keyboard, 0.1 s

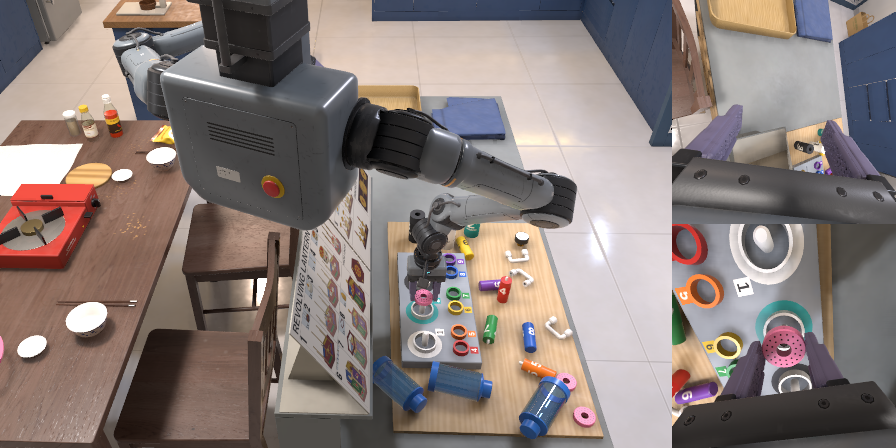R 201 1194 1101, 0 100 0, -100 0 4, 49. L -96 846 1639, 54 76 35, 83 -43 -34, 94. Base. Camera 1304, -2 65 76, 100 2 0

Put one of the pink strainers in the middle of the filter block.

R> f7 x7
